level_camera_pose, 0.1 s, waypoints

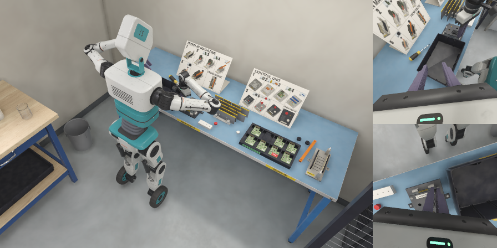R 32 1436 1500, 1 100 0, -52 0 86, 8. L -223 1254 1695, 58 82 0, 0 0 -100, 48. Base. Camera 1505, 3 74 67, 100 -4 0
R508859625501600500448500586008 L444813674558582500500500400048 B500500500

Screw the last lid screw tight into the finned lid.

R509859625500600500448500585000
